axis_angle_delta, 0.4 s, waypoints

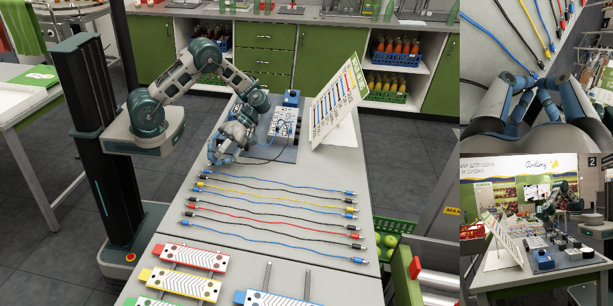R 358 -149 894, -55 -53 -65, -82 19 54, 12, tips 0 -18 157, 14 0 154, 0 13 154, -21 0 157. Base. Camera 572 -1043 1584, -14 80 -59, 99 17 -1

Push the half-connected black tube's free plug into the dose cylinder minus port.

position: -0.9 -0.5 6.9; rotation: 0.60 -0.48 0.64 13.9; gripper: 0.0; thumb: 0.0 0.6 -0.3; index: -0.4 0.0 -0.2; middle: 0.0 -0.4 -0.2; ring: 1.1 0.1 -0.6
base: 0.0 0.0 0.0
